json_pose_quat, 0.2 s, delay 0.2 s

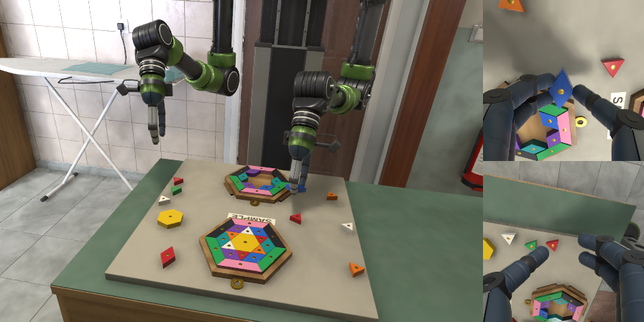R 424 -309 979, 0 1 -100, -96 -27 0, 32, tips 0 -25 145, 12 24 147, -12 24 147. L 465 57 904, 0 1 -100, 98 -20 0, 19, tips 0 19 145, 12 -18 147, -12 -18 147. Base. Camera 1164 7 1307, -89 -11 -45, -15 99 5
{"right": {"position": [0.424, -0.309, 0.979], "rotation": [0.002, -0.797, 0.604, 0.004], "gripper": 0.032, "thumb": [0.000, -0.025, 0.145], "index": [0.012, 0.024, 0.147], "middle": [-0.012, 0.024, 0.147]}, "left": {"position": [0.465, 0.057, 0.904], "rotation": [0.005, -0.774, -0.633, -0.003], "gripper": 0.019, "thumb": [0.000, 0.019, 0.145], "index": [0.012, -0.018, 0.147], "middle": [-0.012, -0.018, 0.147]}, "base": [0.000, 0.000, 0.000]}

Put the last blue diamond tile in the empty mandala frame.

{"right": {"position": [0.425, -0.309, 0.978]}, "left": {"position": [0.368, -0.013, 0.900], "rotation": [0.029, -0.862, -0.506, 0.031], "gripper": 0.004, "thumb": [0.000, 0.011, 0.143], "index": [0.012, -0.012, 0.145], "middle": [-0.012, -0.012, 0.145]}}
